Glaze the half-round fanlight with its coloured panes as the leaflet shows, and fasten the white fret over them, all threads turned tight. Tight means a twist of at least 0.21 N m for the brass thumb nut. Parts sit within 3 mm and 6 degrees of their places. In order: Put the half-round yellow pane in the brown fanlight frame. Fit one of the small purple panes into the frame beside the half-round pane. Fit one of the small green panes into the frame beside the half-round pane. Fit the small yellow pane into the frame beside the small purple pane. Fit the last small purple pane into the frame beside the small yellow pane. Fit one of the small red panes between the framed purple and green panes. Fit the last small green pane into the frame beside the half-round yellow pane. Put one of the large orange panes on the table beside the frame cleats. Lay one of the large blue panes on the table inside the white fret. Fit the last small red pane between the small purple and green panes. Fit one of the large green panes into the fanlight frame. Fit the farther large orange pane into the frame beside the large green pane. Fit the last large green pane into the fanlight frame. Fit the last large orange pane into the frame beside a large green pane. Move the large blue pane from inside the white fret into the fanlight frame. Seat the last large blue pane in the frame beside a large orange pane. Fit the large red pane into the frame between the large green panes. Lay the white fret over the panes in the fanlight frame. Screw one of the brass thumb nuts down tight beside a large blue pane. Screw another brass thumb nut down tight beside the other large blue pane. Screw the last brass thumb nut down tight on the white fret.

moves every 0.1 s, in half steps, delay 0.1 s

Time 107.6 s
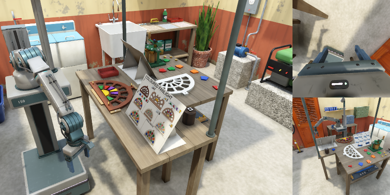C532 R438691416500600500455500410089e386589468

B580500500
B581500500
B581500500
B580500500
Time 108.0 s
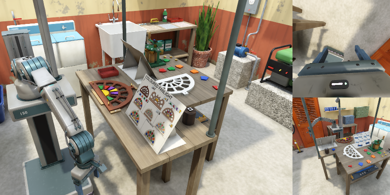C532 R452691392500600500455500410089e399589447

B579500501
B578500501
B577500501
B575500500
